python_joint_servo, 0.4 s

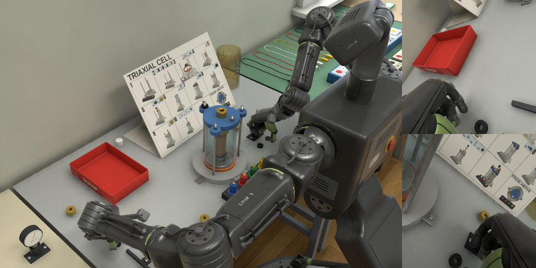R joints 103 28 -127 141 41 -80 123, 339 -100 34, -3 -2 -100, 100 0 -3, 18, tips 17 24 106, 17 70 108, 6 44 75, -10 40 66, -22 39 59. L joints 96 95 -112 89 123 -51 -62, 378 508 32, -1 0 -100, -77 64 0, 19, tips 17 -23 106, 17 -71 108, 6 -43 74, -10 -40 66, -22 -39 60. Torso joints 362. Base. Camera -288 909 965, 53 -59 -62, -74 -67 1
right.servo_j([1.804, 0.497, -2.212, 2.463, 0.709, -1.398, 2.155])
right.gripper.move(0.018)
right.move_thumb(0.017, 0.024, 0.106)
right.move_index(0.017, 0.070, 0.108)
right.move_middle(0.006, 0.044, 0.075)
right.move_ring(-0.010, 0.040, 0.066)
right.move_little(-0.022, 0.039, 0.059)
left.servo_j([1.671, 1.660, -1.959, 1.554, 2.154, -0.895, -1.079])
left.gripper.move(0.019)
left.move_thumb(0.017, -0.023, 0.106)
left.move_index(0.017, -0.071, 0.108)
left.move_middle(0.006, -0.043, 0.074)
left.move_ring(-0.010, -0.040, 0.066)
left.move_little(-0.022, -0.039, 0.060)
torso.move(0.362)
base.move(0.000, 0.000, 0.000)

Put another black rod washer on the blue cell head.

right.move_thumb(0.017, 0.023, 0.106)
right.move_middle(0.006, 0.043, 0.074)
right.move_little(-0.021, 0.039, 0.059)
left.servo_j([1.614, 1.624, -2.023, 1.523, 2.237, -0.791, -1.177])
left.move_little(-0.021, -0.039, 0.060)
